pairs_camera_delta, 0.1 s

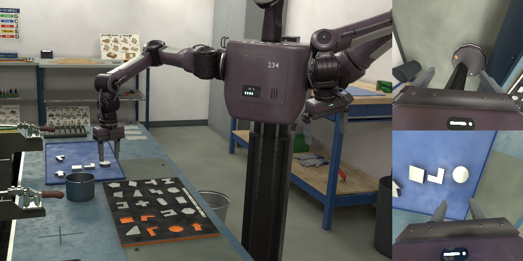R -334 101 1736, -4 96 26, 80 -13 59, 53. L 385 13 1345, 13 89 45, -93 27 -26, 110. Base. Camera 621, 4 -97 -26

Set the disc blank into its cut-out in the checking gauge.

R: position x=-19 y=-6 z=+44 rotation rx=-0.2 ry=-1.5 rz=-0.1 | L: position x=+0 y=+0 z=+0 | base forward=+0 left=+0 turn_left=+0.0
